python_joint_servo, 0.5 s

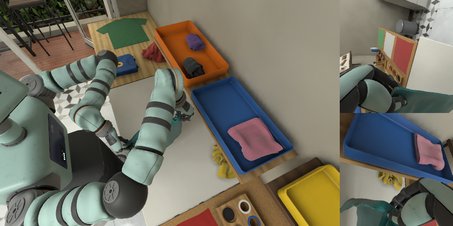R joints 120 45 -86 74 136 -117 129, 560 -98 1165, -24 20 -95, 76 -57 -31, 0, tips 13 36 103, 18 49 105, 4 49 105. L joints 101 28 -64 127 87 -95 47, 347 -98 1079, 57 8 -82, 0 99 10, 0, tips 14 -35 103, 20 -45 105, 4 -45 104. Torso joints 244. Base. Camera 405 -358 1696, 21 46 -86, 92 -39 1
right.servo_j([2.088, 0.789, -1.495, 1.292, 2.379, -2.039, 2.243])
right.gripper.move(0.000)
right.move_thumb(0.013, 0.036, 0.103)
right.move_index(0.018, 0.049, 0.105)
right.move_middle(0.004, 0.049, 0.105)
left.servo_j([1.756, 0.497, -1.120, 2.209, 1.517, -1.653, 0.824])
left.gripper.move(0.000)
left.move_thumb(0.014, -0.035, 0.103)
left.move_index(0.020, -0.045, 0.105)
left.move_middle(0.004, -0.045, 0.104)
torso.move(0.244)
base.move(0.000, 0.000, 0.000)

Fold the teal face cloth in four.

right.servo_j([2.060, 0.756, -1.559, 1.261, 2.420, -2.071, 2.282])
right.move_thumb(0.015, 0.051, 0.096)
right.move_index(0.017, 0.036, 0.100)
right.move_middle(0.004, 0.042, 0.102)
left.servo_j([1.808, 0.482, -1.057, 2.046, 1.799, -1.594, 0.791])
left.move_thumb(0.015, -0.053, 0.095)
left.move_index(0.017, -0.034, 0.099)
left.move_middle(0.004, -0.039, 0.101)
